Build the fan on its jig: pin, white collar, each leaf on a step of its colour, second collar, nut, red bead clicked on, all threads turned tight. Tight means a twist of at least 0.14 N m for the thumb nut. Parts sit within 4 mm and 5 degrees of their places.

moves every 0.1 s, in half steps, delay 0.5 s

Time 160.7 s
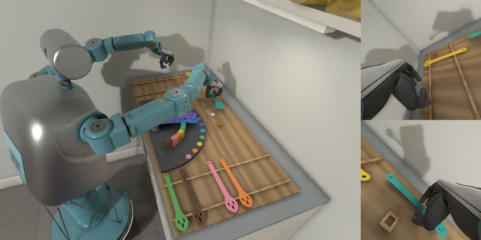C542 R546667485500600500592500538006t518531606i518561608m507543570e500618405 L481650536500600500434500425013t517473606i517433608m506457574e393609504

R442480434499464502500
R442490434499464502500
R443496432499462502500
R442498434499462502500
R442502434499462502500e494508424
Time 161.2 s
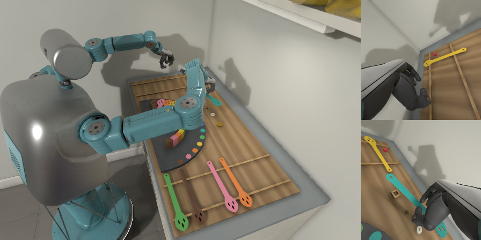C542 R532653467501600500576499566006t518531606i518561608m507543570e508611378 L481650536500600500434500425013t517472606i517433608m506457574e393609504

R442502434499462502500
R442500434499462502500
R444502435499464502500
R445502437499464502500
R448502441499466502500
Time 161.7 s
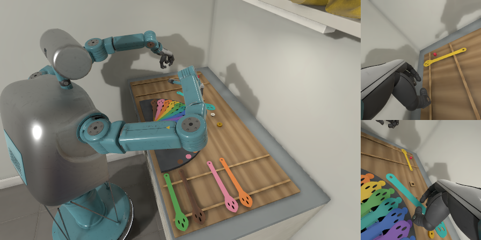C542 R516652450501600500550500587006t518531606i518561608m507543570e509614356 L481650536500600500434500425013t517473606i517433608m506457574e393609504

R456502448499472502500
R467502459500478500500
R476500473500484500500
R485500483499490502500
R492500493499494502500
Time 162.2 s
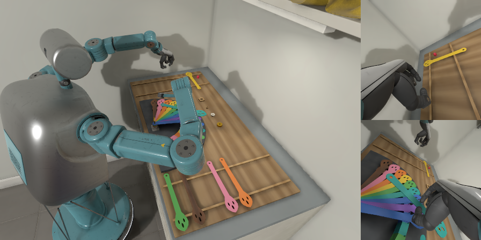C542 R503652434501600500522500598006t518531606i518561608m507543570e505617341 L481650536500600500434500425013t517473606i517433608m506457574e393609504

R499500497
hold
hold
hold
hold
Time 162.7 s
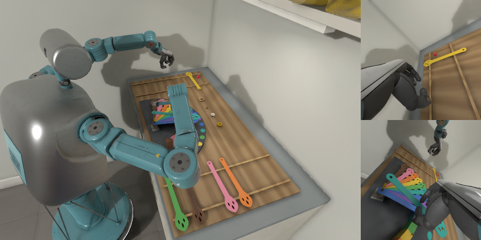C542 R496653426500600500506500600006t518531606i518561608m507543570e502620332 L481650536500600500434500425013t517473606i517433608m506457574e393609504

hold
R500504500
R500510500499498497500
R500514500500496496500
R500516500500496494500
R500514500500496494500
R498510499
R500508500
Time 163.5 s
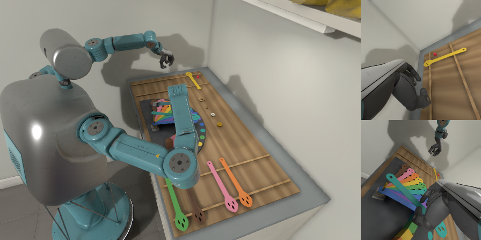C542 R496653426500600500505500600006t518531606i518561608m507543570e501620332 L481650536500600500434500425013t517473606i517433608m506457574e393609504

R500508500
R500508500
R500510500
hold
hold
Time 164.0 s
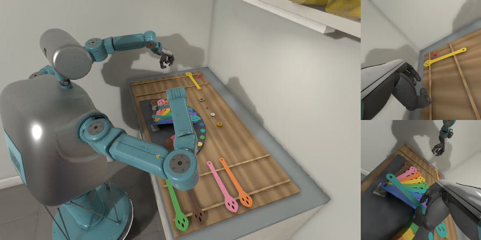C542 R496657426505600500502500600006t518531606i518561608m507543570e501621331 L481650536500600500434500425013t517473606i517433608m506457574e393609504

hold
hold
hold
R501500498
R501500496
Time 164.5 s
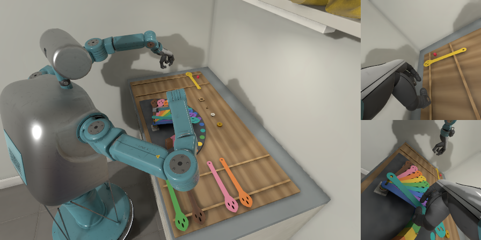C542 R496659426504600500502500600006t518531606i518561608m507543570e501621331 L481650536500600500434500425013t517473606i517433608m506457574e393609504

R501502498
R500504500
R500504500
hold
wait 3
R499508502
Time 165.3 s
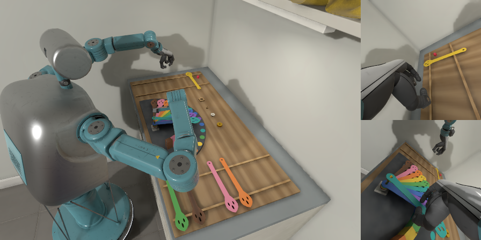C542 R496659426504600500502500600006t518531606i518561608m507543570e501622330 L481650536500600500434500425013t517473606i517433608m506457574e393609504

R499518502
R499528502
R500530500
R498524499
R497516501499500497500
R500508500
Rt499500500
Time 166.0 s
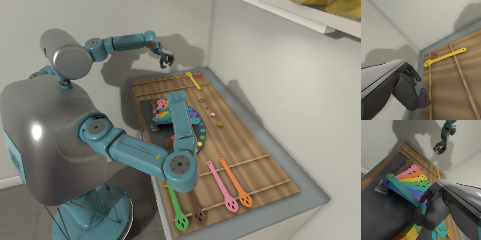C542 R496662426504600500502500600006t518531606i518561608m507543570e501622330 L481650536500600500434500425013t517472606i517433608m506457574e393609504

R500500500t499500500i500499500
Rt500499500i500501500
Rt500499500i500502500
Rt500498500i499503500
Rt500496500i499505500m500500502
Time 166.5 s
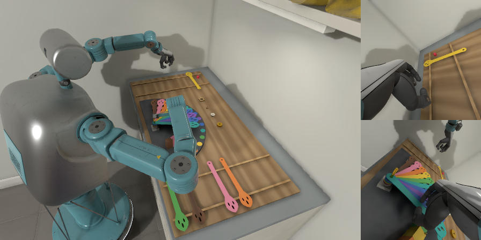C542 R496666426506600499502500600006t518531606i518561608m507543570e501623330 L481650536500600500434500425013t517472606i517433608m506457574e393609504

Rt500498500m500500503
Ri500503499
hold
hold
hold
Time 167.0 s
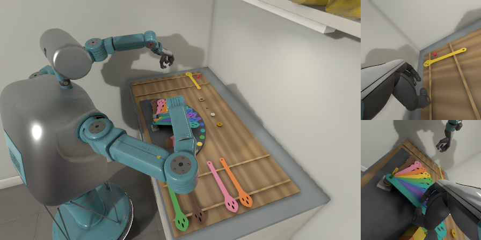C542 R496667426506600499502500600009t518529606i518563608m507543570e501623330 L481650536500600500434500425013t517472606i517433608m506457574e393609504

R500488500m500500501
R502476501
R509460506502506501500
R515452510501514503500
R527456519500522504500e512480524
R537468526500530504500e512478529
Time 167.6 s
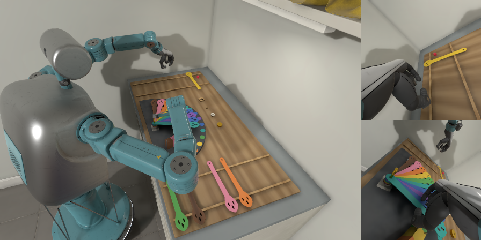C542 R496666426505600499502500600012t518528606i517567607m507543573e501623330 L481650536500600500434500425013t517472606i517433608m506457574e393609504

R543474528501536503500
R541476527501536503500
R535478525501532503500
R530482521501526503500
R522488515500518500500
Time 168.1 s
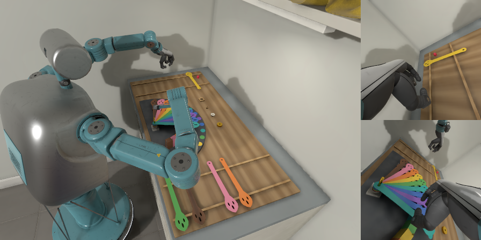C542 R500656429503600500514500599012t518528606i517567607m507543574e503619335 L481650536500600500434500425013t517473606i517433608m506457574e393609504

R513492510500512500500
hold
R502498501
hold
hold
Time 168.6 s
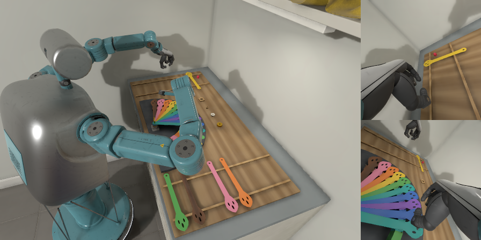C542 R509650435500600500542500591012t518528606i517567607m507543574e506616342 L481650536500600500434500425013t517472606i517433608m506457574e393609504

B500500497
B500502489
B499504479
B499506467
B499508457
B499510448
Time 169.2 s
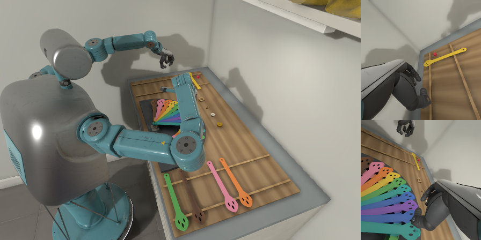C542 R511649436500600500545500589012t518528606i517567607m507543574e506616343 L481650536500600500434500425013t517472606i517433608m506457574e393609504

B499512440
B498513433
B498514428
B499515425
B499515424
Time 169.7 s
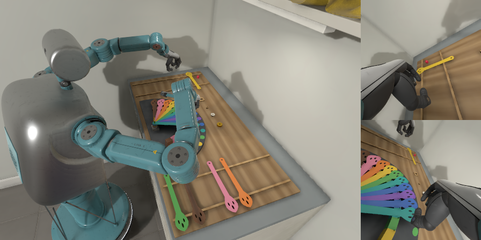C542 R513649423500600500553500585012t518528606i517567607m507543574e499616331 L493650525500600500427500431013t517473606i517433608m506457574e402609503

B499514424
B498514425
B498514429
B499513435
B499511441
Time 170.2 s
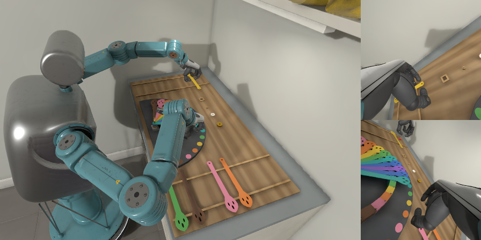C542 R512649385500600500575500566012t518528606i517567607m507543574e469616298 L523650489500600500411500455013t517473606i517433608m506457574e432609492

B499509449
B499508459
B499506469
B499504480
B500502491
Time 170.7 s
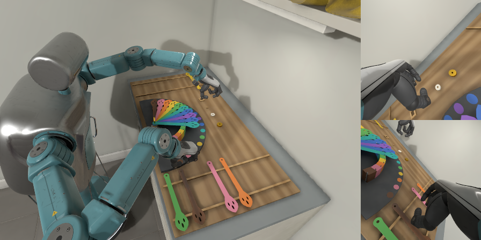C542 R502649351500600500590500543012t518528606i517567607m507543574e438616279 L540650448500600500402500481013t517472606i517433608m506457574e452609476

hold
hold
hold
hold
R500512500 L497502512
